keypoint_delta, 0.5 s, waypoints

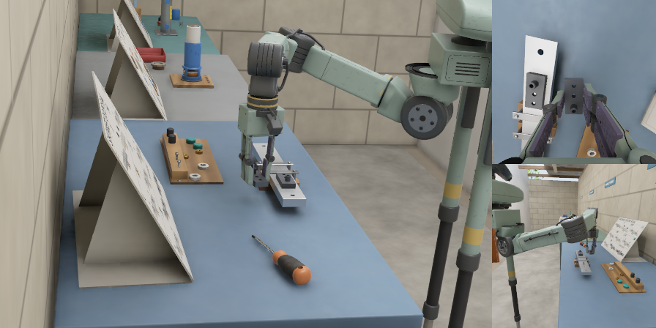R 63 617 1618, -1 100 0, -93 -1 -37, 29. Base. Camera 681, 2 35 94, 100 -7 0

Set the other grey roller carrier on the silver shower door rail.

R525477648476499487528500514 B500500500
